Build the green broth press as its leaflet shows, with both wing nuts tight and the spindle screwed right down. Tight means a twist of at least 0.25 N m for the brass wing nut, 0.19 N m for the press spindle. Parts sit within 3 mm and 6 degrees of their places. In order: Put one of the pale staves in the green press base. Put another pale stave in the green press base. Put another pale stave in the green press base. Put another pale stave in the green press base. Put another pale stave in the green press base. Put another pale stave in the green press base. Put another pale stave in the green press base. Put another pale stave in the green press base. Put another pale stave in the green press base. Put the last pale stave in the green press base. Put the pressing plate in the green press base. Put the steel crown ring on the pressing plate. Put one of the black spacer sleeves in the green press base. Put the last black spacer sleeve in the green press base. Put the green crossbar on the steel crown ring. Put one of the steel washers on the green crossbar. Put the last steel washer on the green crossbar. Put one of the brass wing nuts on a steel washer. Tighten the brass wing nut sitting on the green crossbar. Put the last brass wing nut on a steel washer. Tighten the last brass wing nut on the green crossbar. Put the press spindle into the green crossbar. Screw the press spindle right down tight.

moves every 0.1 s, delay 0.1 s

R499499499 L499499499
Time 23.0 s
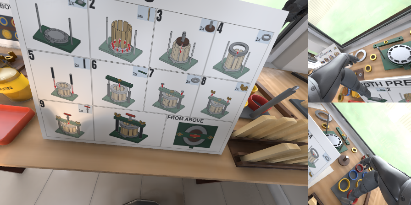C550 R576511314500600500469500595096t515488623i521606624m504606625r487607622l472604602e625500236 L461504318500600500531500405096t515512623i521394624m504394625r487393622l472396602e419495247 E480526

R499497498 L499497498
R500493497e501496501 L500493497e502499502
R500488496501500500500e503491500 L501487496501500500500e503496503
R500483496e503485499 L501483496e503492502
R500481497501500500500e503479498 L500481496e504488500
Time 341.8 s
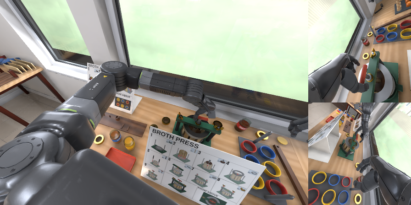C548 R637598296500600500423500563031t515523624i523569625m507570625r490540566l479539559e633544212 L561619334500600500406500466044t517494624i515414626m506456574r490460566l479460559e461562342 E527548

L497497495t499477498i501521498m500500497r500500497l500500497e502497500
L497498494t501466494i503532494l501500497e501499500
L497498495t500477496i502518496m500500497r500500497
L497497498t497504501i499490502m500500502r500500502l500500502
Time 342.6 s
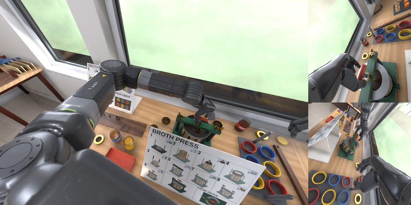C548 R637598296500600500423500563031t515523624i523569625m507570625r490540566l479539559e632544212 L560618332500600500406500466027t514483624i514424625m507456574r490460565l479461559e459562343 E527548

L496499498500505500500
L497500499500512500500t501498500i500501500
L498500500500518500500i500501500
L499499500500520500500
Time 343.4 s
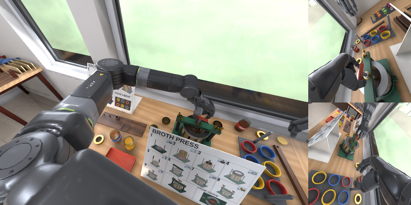C548 R637598296500600500423500563031t515523624i523569625m507570625r490540566l479539559e633544212 L559618331500600500400500507024t516480625i515426625m507457575r490460566l478461559e458561343 E527548

L499499500500521499500t499499500e505503499
L498499500500521499500
L499498500500521500500
L499499499500521500500i501502500
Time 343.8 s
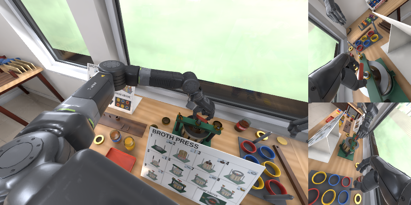C548 R637598296500600500423500563031t515523624i523569625m507570625r490540566l479539559e633544212 L559618331500600500406500534025t517480625i514425625m507457575r490460566l478461559e460563342 E527548

L499498499500521500500t496498499
L499498499500521500500
L499498499500518500500t494498499
L498498499500513499500i502503500
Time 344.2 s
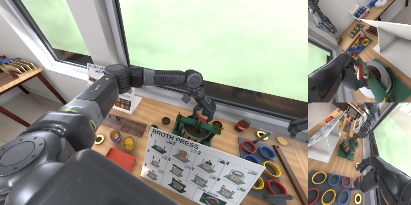C548 R637598296500600500423500563031t515523624i523569625m507570625r490540566l479539559e633544212 L559618331500600500418500558025t519481624i514425625m507457575r490460566l478461559e464566341 E527548

L498498499500509499500t493497500
L498498499500508500500t492497500i502504500
L499498499500507500500t491497500
L499498499500507500500t491497499
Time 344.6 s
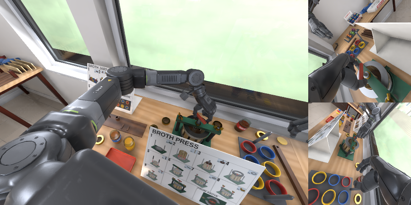C548 R637598296500600500423500563031t515523624i523569625m507570625r490540566l479539559e633544211 L559618331500600500425500566025t518480625i514425626m507457575r490460566l478461559e466567341 E527548

L498498499500508500500t490497498i502505499
L498498499500508500500
L499499500500499500500t489496498
Li503506500
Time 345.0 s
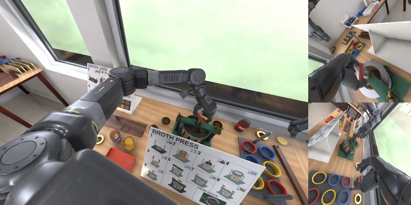C548 R637598296500600500423500563031t515523624i523569625m507570625r490540566l479539559e632544211 L559619331500600500428500569025t518481624i514426625m507457575r490460566l478461559e467567340 E527548

Lt488495499
Lt488495499
Li503507499
L499498499500501500500t487498498i503505499
L499498499500495500500i503504499
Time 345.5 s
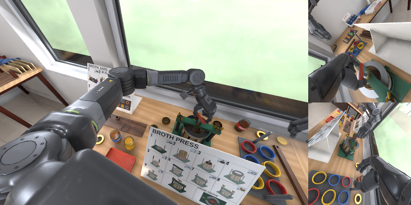C548 R637598296500600500423500563031t515523624i523569625m507570625r490540566l479539559e633544212 L559619331500600500426500567025t517481625i515425626m507457575r490460566l478461559e467567341 E527548

L498498499500488499500t487498498
L498497500500483499500t487498498i502503500
L499496500500481500500i502502500
L499496500500480500500i501502500e490490503
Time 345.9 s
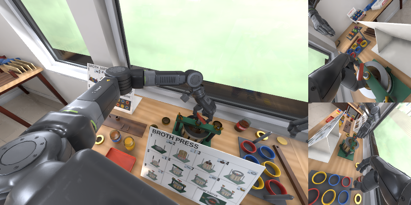C548 R637598296500600500423500563031t515523624i523569625m507570625r490540566l479539559e633544212 L559619331501600500415501553025t511481624i517426625m507456575r490460566l478461559e462566342 E527548

L499495501500481500500t494500499i500500499e491487503
L497488502500487500500t497506500i499492500
L493481503500493500500t498514500i498485501
L474477511500495500500t505517500i498483500
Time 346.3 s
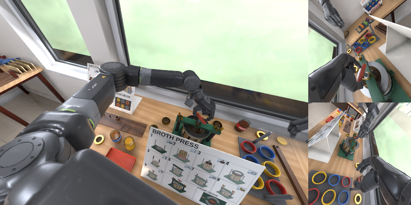C548 R637598296500600500423500563031t515523624i523569625m507570625r490540566l479539559e633545212 L559616332500600500405501532030t505485623i517422625m507456575r490460566l478461559e458561343 E527548

L454476520500493500500t509511501i499489500
L438476528500491500500t509505501e440486499
L433477530500490500500e438485494
L434478530500490500500
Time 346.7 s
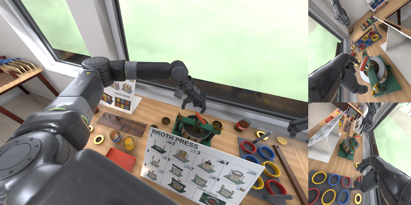C548 R637598296500600500423500563031t515523624i523569625m507570625r490540566l479539559e633544212 L541606340501600500403501523052t514499624i515408626m507456575r490460566l478461559e437556342 E527548

L435477530500490500500
L440480528500490501500
L447482525500491501500
L460486518500494501500
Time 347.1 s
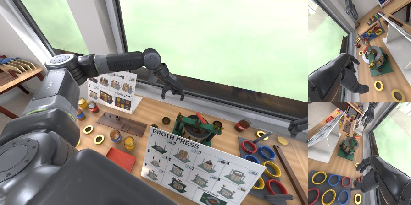C548 R638598296500600500423500563031t515523624i523569625m507570625r490540566l479539559e633544212 L517598351501600501400501509052t515499624i515408626m507456575r490460566l478461559e416553335 E527548

L474491512500496501500
L488495505
hold
L499499500
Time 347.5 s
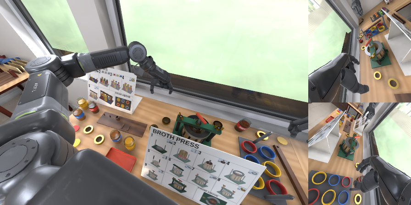C548 R638598296500600500423500563031t515523624i523569625m507570625r490540566l479539559e633544212 L508595356500600500400500504052t515499624i515408626m507456575r490460566l478461559e412553333 E527548

hold
hold
hold
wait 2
L499499499
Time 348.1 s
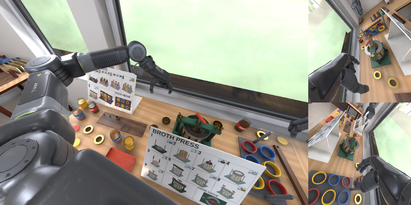C548 R638598296500600500423500563031t515523624i523569625m507570625r490540566l479539559e633544212 L508595356500600500400500504052t515499624i515408626m507456575r490460566l478461559e412553333 E527548

Le500496500
hold
hold
hold
hold
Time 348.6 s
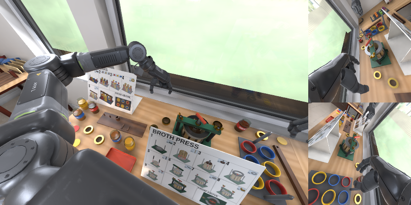C548 R638598296500600500423500563031t515523624i523569625m507570625r490540566l479539559e633545212 L508595356500600500400500504052t515499624i515408626m507456575r490460566l478461559e411552333 E527548

hold
hold
hold
hold
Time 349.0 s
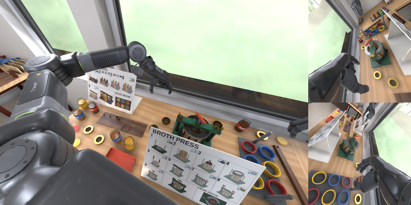C548 R638598296500600500423500563031t515523624i523569625m507570625r490540566l479539559e633545212 L508595356500600500400500504052t515499624i515408626m507456575r490460566l478461559e411552333 E527548

done
